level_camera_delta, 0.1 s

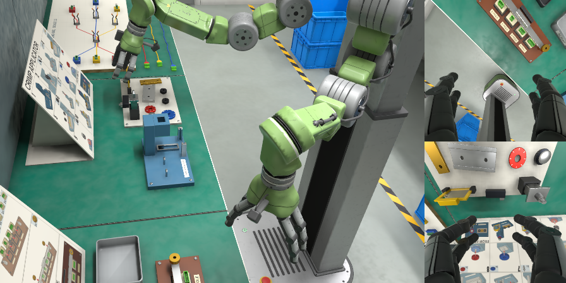R -255 742 1276, -37 93 -6, 18 1 -98, 65, tips 18 -40 146, 18 41 147, -18 40 147, -18 -40 146. L 154 683 568, 0 100 0, -82 0 57, 126, tips 18 74 147, 18 -74 147, -18 -74 147, -18 74 147. Base. Camera 1681, 4 62 78, 100 -7 0

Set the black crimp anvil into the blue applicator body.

R502511504501480497479t500512500i500488500m500488500r500512500 L500500500 B500500500
